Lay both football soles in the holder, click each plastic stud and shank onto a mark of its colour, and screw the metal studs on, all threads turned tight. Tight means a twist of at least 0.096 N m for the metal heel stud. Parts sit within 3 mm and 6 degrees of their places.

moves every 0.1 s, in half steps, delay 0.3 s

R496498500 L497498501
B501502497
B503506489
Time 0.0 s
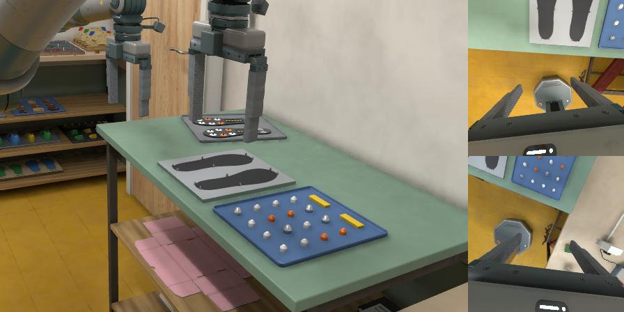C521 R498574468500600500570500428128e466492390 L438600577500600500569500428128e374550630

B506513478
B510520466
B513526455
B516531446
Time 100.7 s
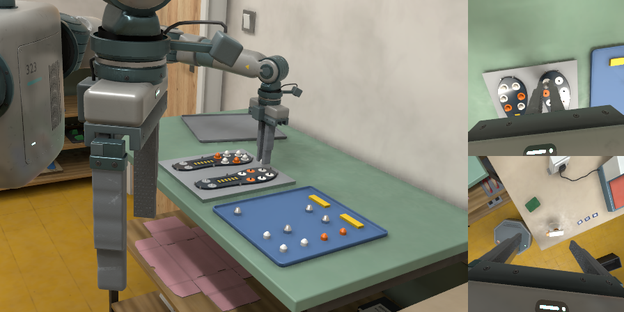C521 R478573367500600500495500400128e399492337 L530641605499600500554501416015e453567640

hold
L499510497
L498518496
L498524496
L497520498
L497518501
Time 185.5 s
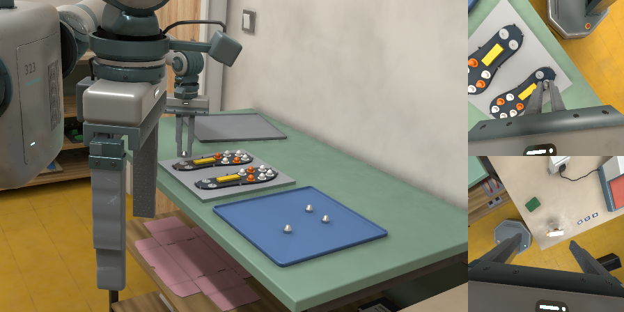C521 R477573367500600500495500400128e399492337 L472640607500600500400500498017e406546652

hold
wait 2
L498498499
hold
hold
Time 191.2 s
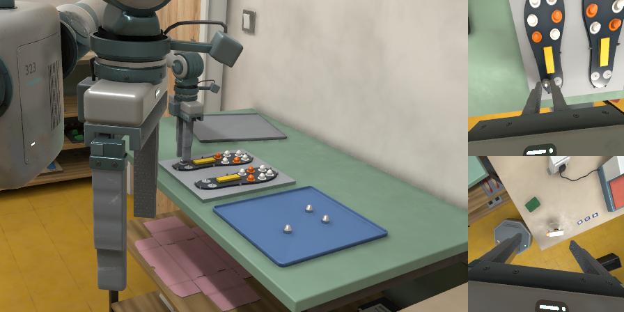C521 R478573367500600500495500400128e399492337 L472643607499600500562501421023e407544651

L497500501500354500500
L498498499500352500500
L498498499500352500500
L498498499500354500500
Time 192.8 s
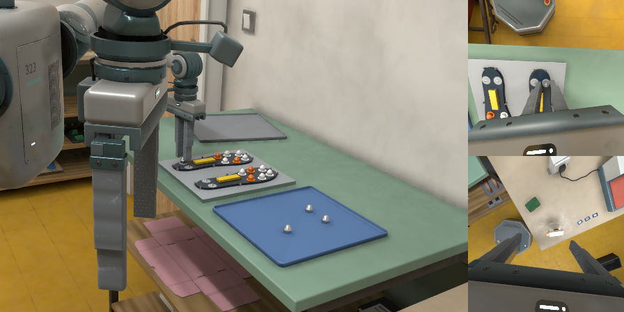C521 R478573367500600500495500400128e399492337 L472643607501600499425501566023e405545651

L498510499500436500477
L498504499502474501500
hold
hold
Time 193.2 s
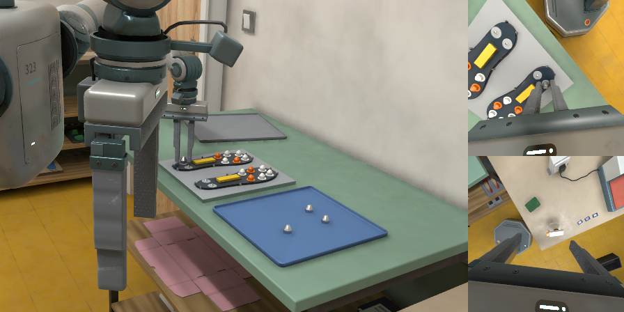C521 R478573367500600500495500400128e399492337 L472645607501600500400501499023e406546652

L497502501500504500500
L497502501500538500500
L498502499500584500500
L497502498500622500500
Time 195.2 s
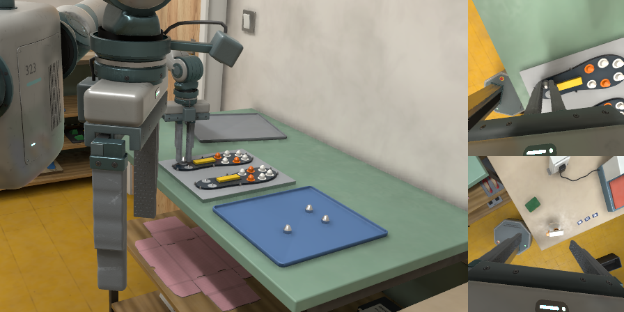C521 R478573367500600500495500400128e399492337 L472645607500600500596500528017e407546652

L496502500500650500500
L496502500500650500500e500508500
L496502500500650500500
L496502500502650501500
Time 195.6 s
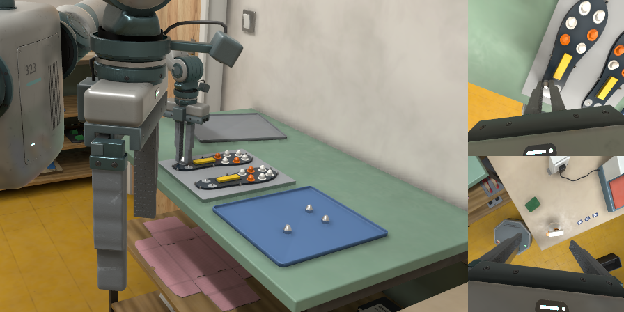C521 R478573367500600500495500400128e399492337 L472645607500600500586500449017e407545651

L496502500502650501500
L496502500502648501500
L496502500500620500500
L496502500500576500500
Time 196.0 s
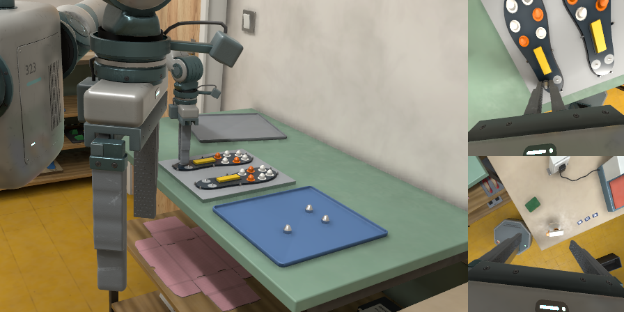C521 R478574367500600500495500400128e399492337 L472645607500600501520500402017e407546651

hold
hold
hold
hold
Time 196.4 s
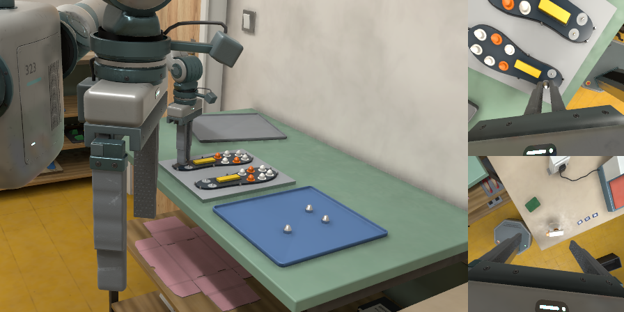C521 R478574367500600500495500400128e399492337 L472645607501600500460501408017e407545651

L496502500502502501510
L496502500502502501506
L498502499
hold
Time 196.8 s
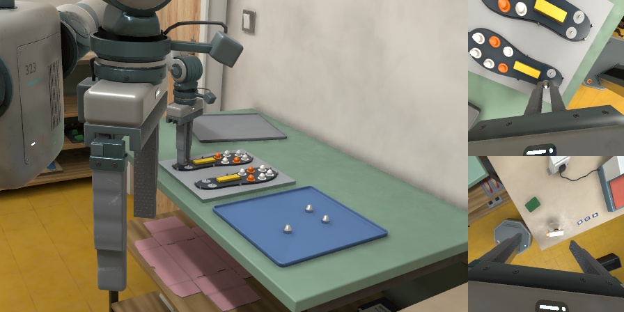C521 R478574367500600500495500400128e399492337 L472645607501600500458501409017e407545651

L498496499500490500500
L498486499500448500500
L497476501500400500500
L498478499500368500500
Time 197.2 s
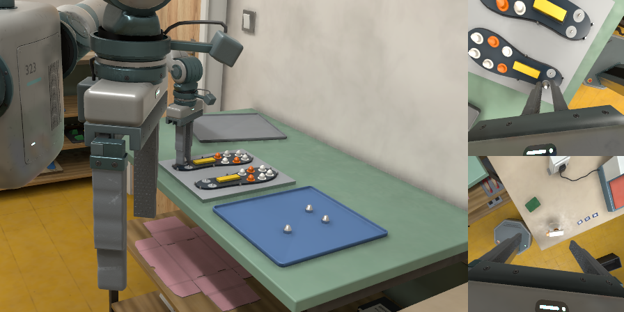C521 R478573367500600500495500400128e399492337 L472646607500600501457501410023e408545651

L498486499500356500500
L498494499500354500500
L497498501500354500500
L497500501500354500500
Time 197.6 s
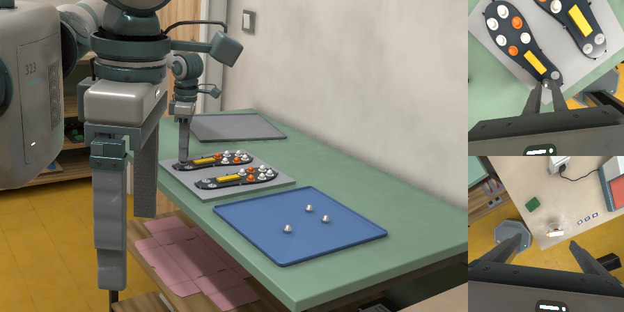C521 R478573367500600500495500400128e399492337 L472643607500600501509501400023e407545651

L498500499500354500500e496506502
L498498499501352498500
L498498499501352498500
L498498499500352500500
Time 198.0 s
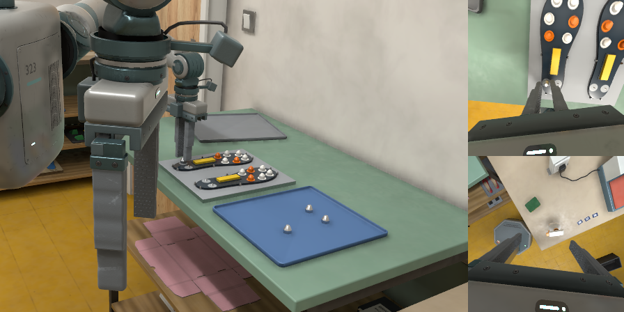C521 R478573367500600500495500400128e399492337 L472643607499600500579501439023e407544651

L498498499498354499500
L500498500498354499500
L500498500500354500500
L498498499500354500500
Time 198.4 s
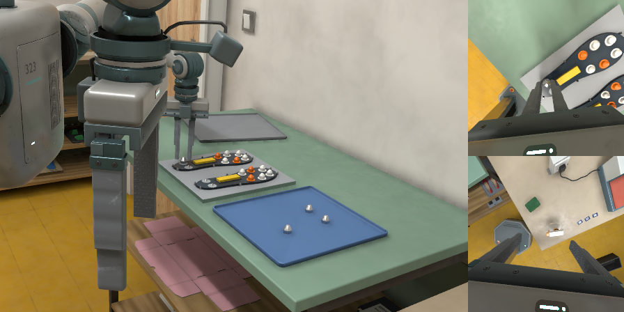C521 R478573367500600500495500400128e399492337 L472643607499600500598501518023e407545651

L498498499500352500500e498510499
L498500499500352500500
L497498501500352500500
L497498501500354500500
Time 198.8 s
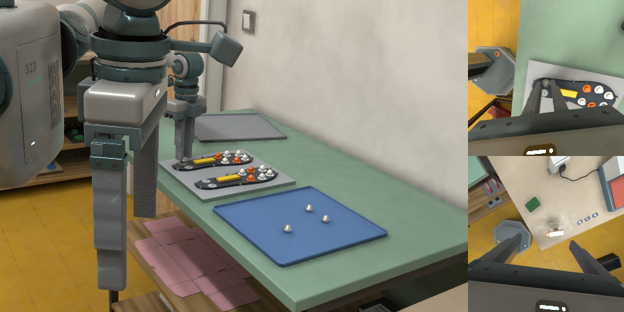C521 R478574367500600500495500400128e399492337 L472642607500600499554501584023e406545651

L497498501502354501500
L498498499502354501500
L500498500500354500500
L500502500501354498500
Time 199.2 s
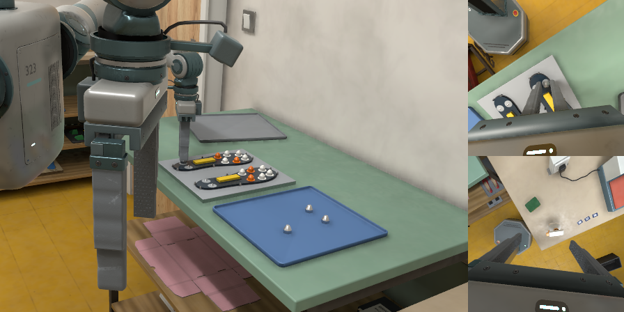C521 R478573367500600500495500400128e399492337 L472643607500600499473501596023e405545651

L497510501501354498500
L497518501500360500500
L498516499500398500500
L498510499500444500477
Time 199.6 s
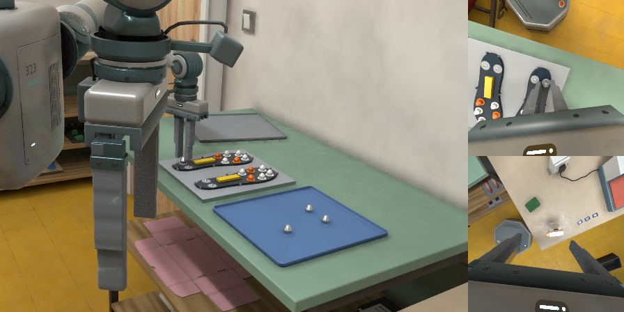C521 R478573367500600500495500400128e399492337 L472643607501600500411501546023e405545651

L498504499
hold
hold
L498502499500508500500
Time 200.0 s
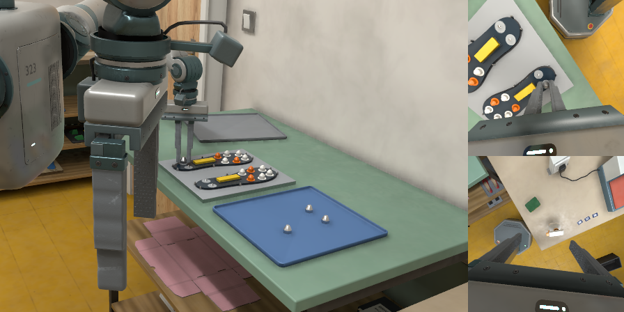C521 R478573367500600500495500400128e399492337 L472645607501600500400501493017e406546652

L498502499500546500500
L498502499500590500500
L498502499500626500500
L497502498500642500500e500506500
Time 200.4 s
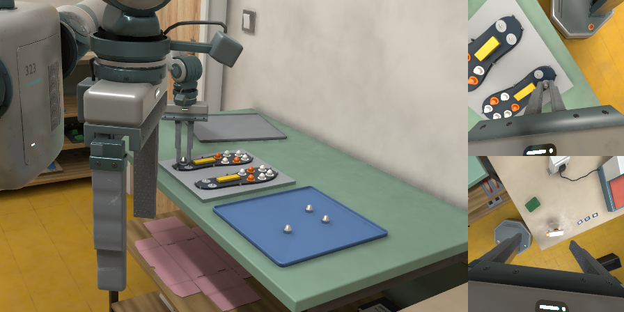C521 R478574367500600500495500400128e399492337 L472645607501600501400501494017e406546652

L497502498500648500500
L497502498500650500500
L497502498499650502500
L497502498499650502500
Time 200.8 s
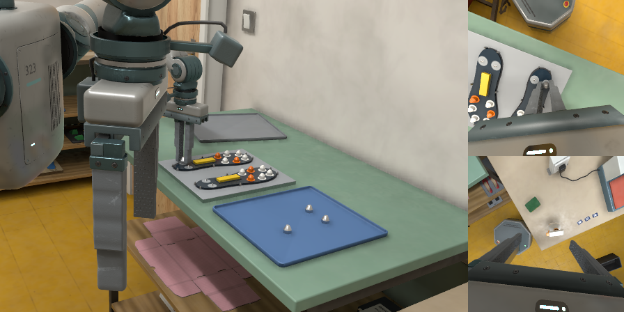C521 R478573367500600500495500400128e399492337 L472645607501600500418501557017e406546652

L497502498500650500500
L497502498500650500500
L497502498500648500500
L496502500500648500500
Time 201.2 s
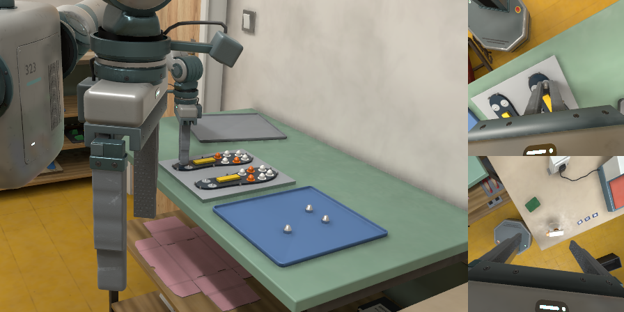C521 R478574367500600500495500400128e399492337 L472645607500600499487501599017e406546652

L496502500500650500500
L496502500500650500500
L496502500500650500500e505510499
L496502500500648500500
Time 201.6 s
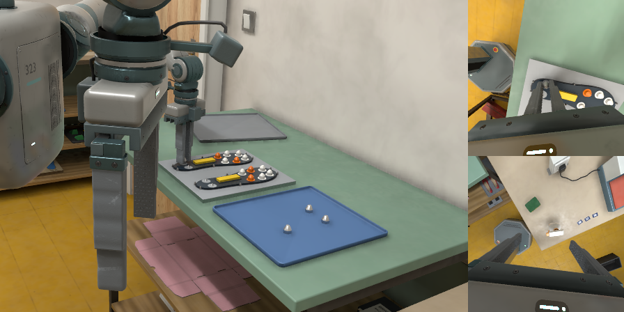C521 R478574367500600500495500400128e399492337 L472645607500600499564500577017e407545651

L496502500500648500500
L496502500502650501500
L496502500502650501500
L497502501502650501500
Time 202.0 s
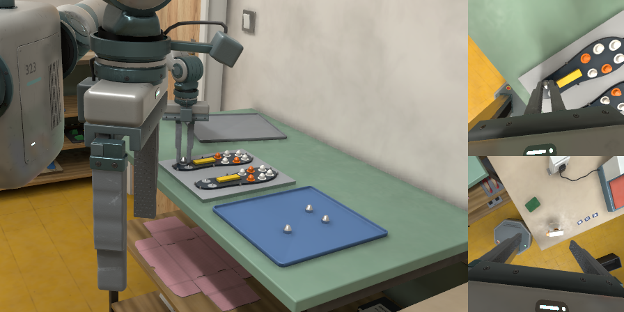C521 R478574367500600500495500400128e399492337 L472645607500600499600500504017e407546651

L497502501499650502500
L497504501499650502500
L497504501500648500500
L497504501502648501500
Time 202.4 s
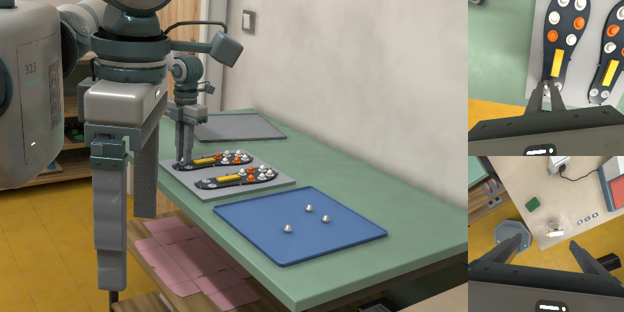C521 R478574367500600500495500400128e399492337 L472645607500600500570500429017e407545651

L497504501502646501500
L497504501500612500500e500510500
L497504501500568500500
hold
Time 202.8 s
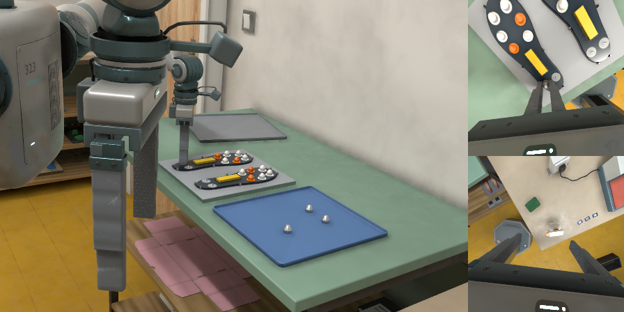C521 R477574367500600500495500400128e399492337 L472645607500600500495500400017e408545651

hold
hold
hold
L497502501500502500510
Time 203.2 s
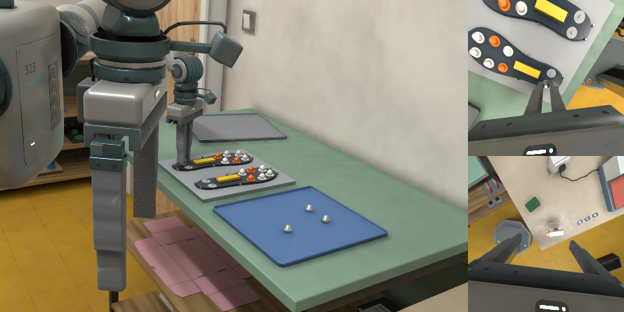C521 R477574367500600500495500400128e399492337 L472645607500600501458501409017e407546651

L497502501500500500506
L498502499
hold
L498494499500484500500
L498482499500438500500
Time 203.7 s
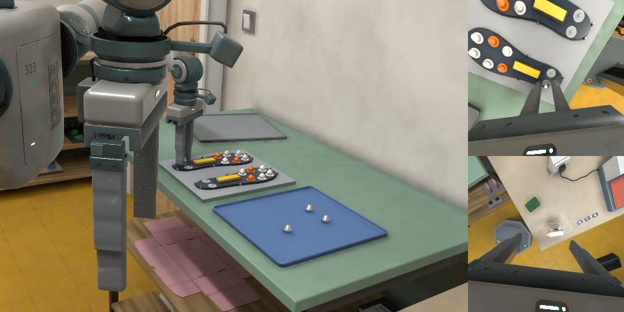C521 R478574367500600500495500400128e399492337 L472646607500600501457500410023e407546652

L497474501500394500500
L498478499500364500500
L498488499500356500500
L498496499500354500500
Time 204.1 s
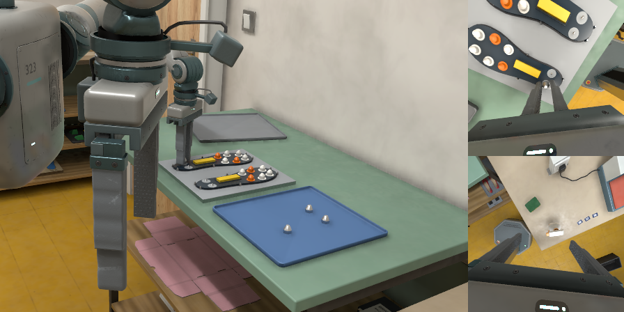C521 R478573367500600500495500400128e399492337 L472645607500600501466500406023e407546652

L498498499500354500500
L498498499500354500500
L498498499500352500500
L497498501500352500500
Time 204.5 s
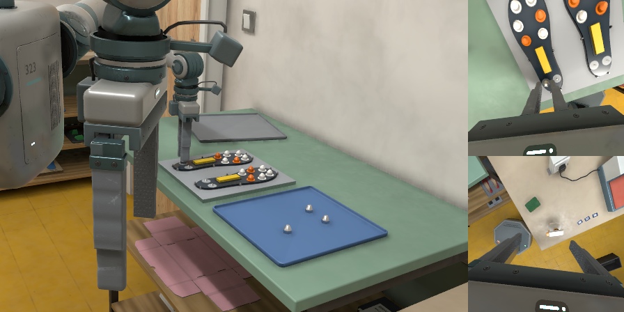C521 R478573367500600500495500400128e399492337 L472643607499600500542501409023e407545651

L497500501500352500500
L498500499500354500500
L498500499500354500500
L498498499500354500500e495506501
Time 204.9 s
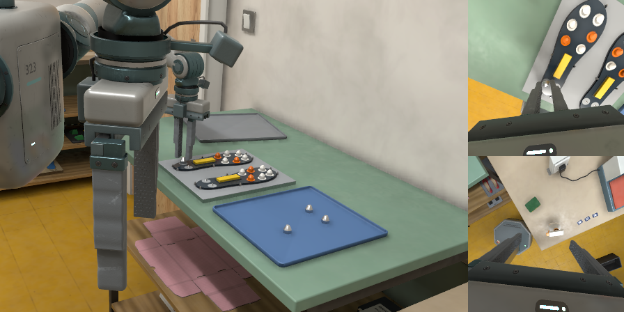C521 R478573367500600500495500400128e399492337 L472642607499600500595501470023e407545651

L498498499500354500500
L498498499501354498500
L498498499500352500500
L497498501500352500500
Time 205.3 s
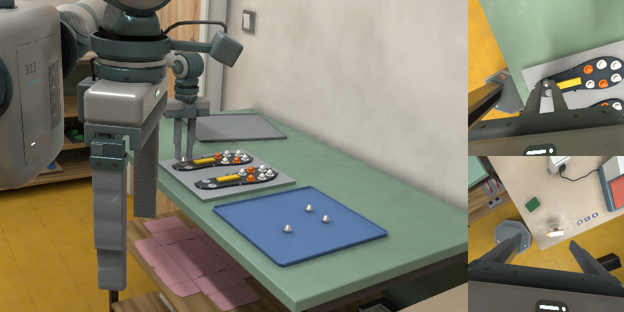C521 R478573367500600500495500400128e399492337 L472643607499600499586501550023e406544651

L497498501500352500500
L500498500500354500500
L498500499500354500500
L500500500500354500500
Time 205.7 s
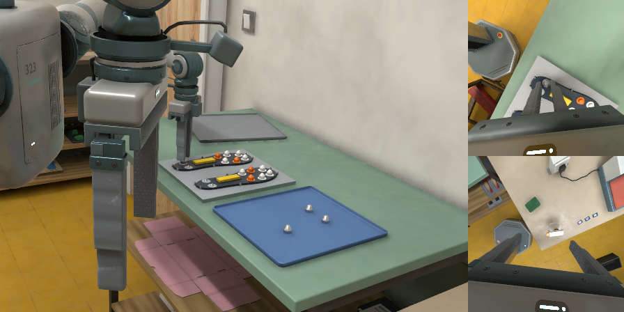C521 R478573367500600500495500400128e399492337 L472643607500600499521501598023e406545651

L498498499500354500500
L498502499500354500500e503512499
L498512499500352500500
L497520501500366500500
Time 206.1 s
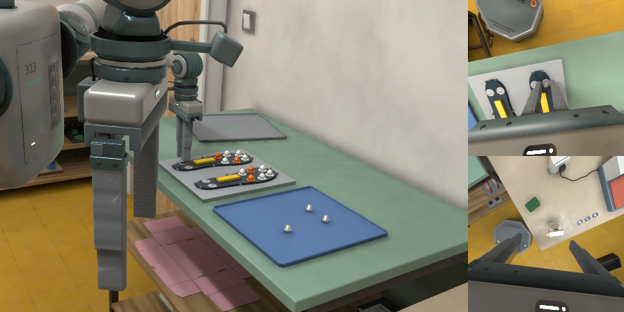C521 R478573367500600500495500400128e399492337 L472643607500600499442501581023e406545651

L497516501500408500500
L498510499500452500477
hold
hold
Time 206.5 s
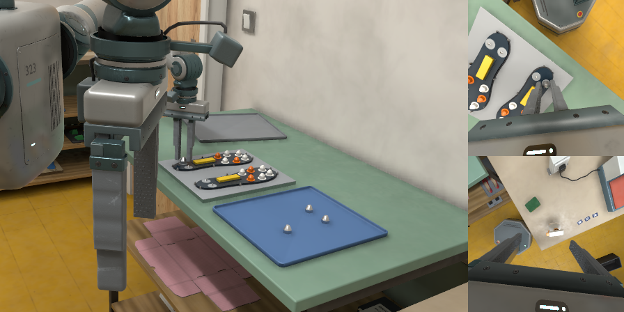C521 R478574367500600500495500400128e399492337 L472644607501600500401501513023e406546652

hold
L497500501500514500500
L497500501502556501500
L498500499502600501500
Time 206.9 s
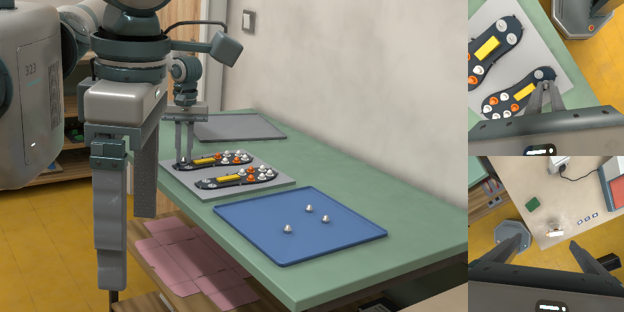C521 R478573367500600500495500400128e399492337 L472645607501600500400501492017e406546652

L498500499502632501500
L498500499500644500500
L498500499500646500500
L497500498500646500500
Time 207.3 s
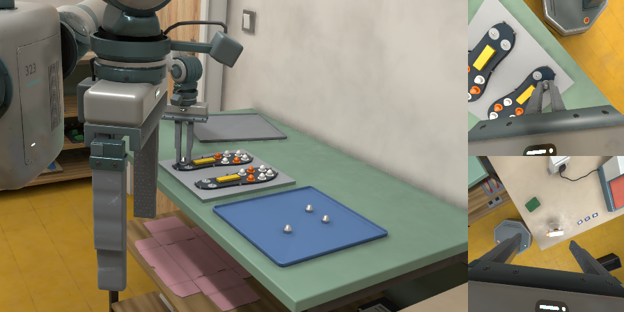C521 R478574367500600500495500400128e399492337 L472645607501600500401501515017e406546652

L497500498500646500500
L497500498500648500500e503506499
L497500498500648500500
L497500498500648500500
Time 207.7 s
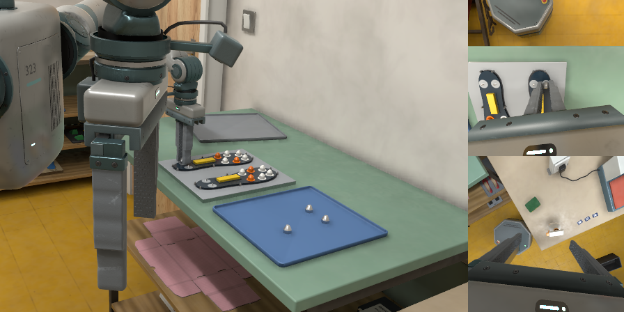C521 R478573367500600500495500400128e399492337 L472645607501600500443500582017e407546651

L497500501500646500500
L497500501500646500500
L497502501500646500500
L497502501500648500500
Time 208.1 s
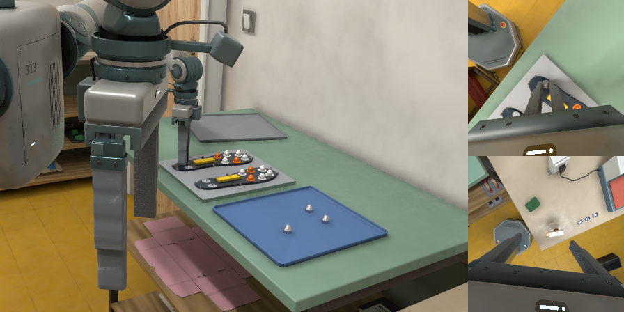C521 R478573367500600500495500400128e399492337 L472645607501600499523500597017e407546652

L497502501502648501500
L497502501500648500500
L497502501500646500500
L497502501500646500500e499506502
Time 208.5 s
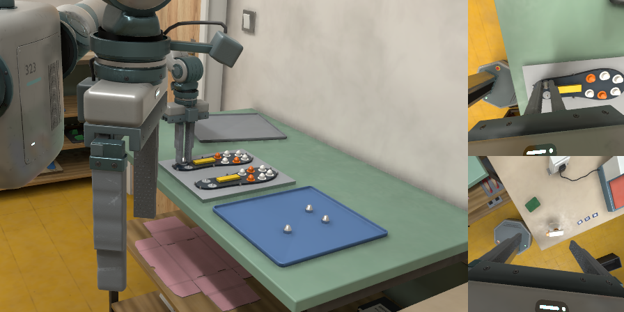C521 R478574367500600500495500400128e399492337 L472645607500600499587501549017e407545651

L497502501500646500500
L497502501500648500500
L497502501500648500500
L497502501500646500500
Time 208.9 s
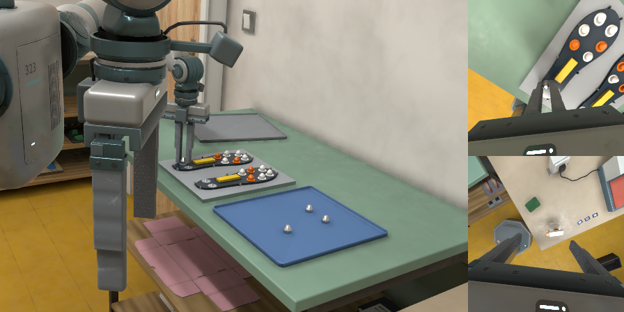C521 R478574367500600500495500400128e399492337 L472645607499600500595500468017e408545651

L497502501500646500500
L497502501500646500500
L497502501500640500500
L497502501500602500500
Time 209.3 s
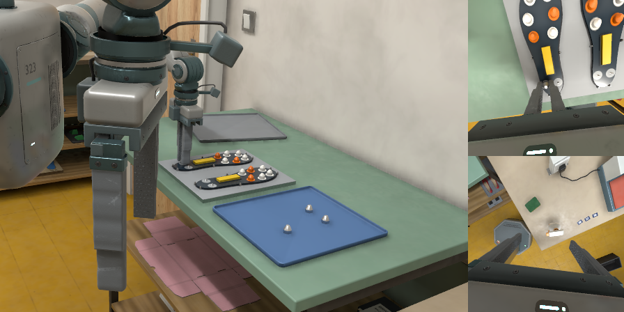C521 R478574367500600500495500400128e399492337 L472646607500600500540500408017e408546651

hold
hold
hold
hold
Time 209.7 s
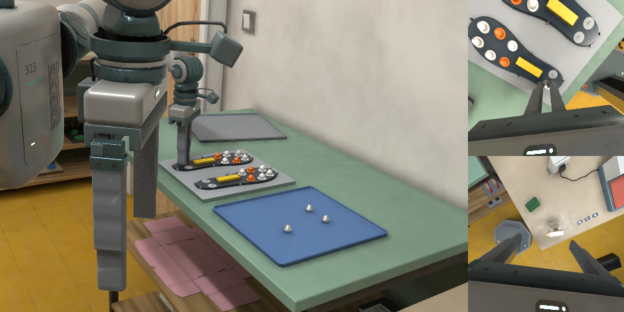C521 R478574367500600500495500400128e399492337 L472646607500600500465500406017e408545651

L497502501500500500500
hold
L497502501500500500510
L497502501500498500506
hold
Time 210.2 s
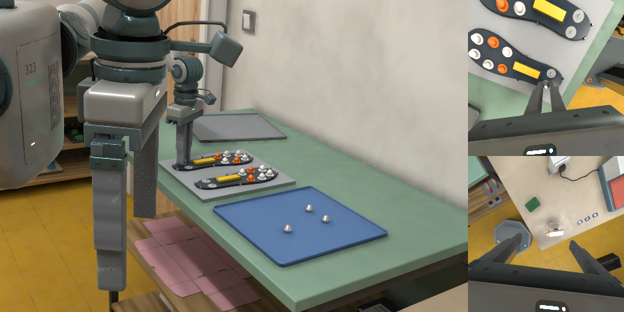C521 R478574367500600500495500400128e399492337 L472646607500600501457500410017e408545651

hold
L498490499500474500500
L498478499500428500500
L498474499500386500500e490498501
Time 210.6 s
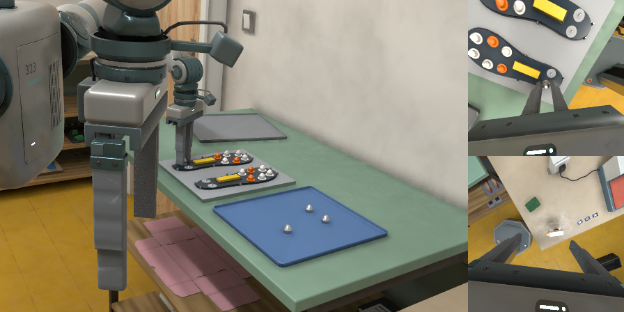C521 R478573367500600500495500400128e399492337 L472646607500600501457500410023e408545651

L497480501500362500500e490502501
L498490499500354500500
L498496499500352500500
L498498499500354500500
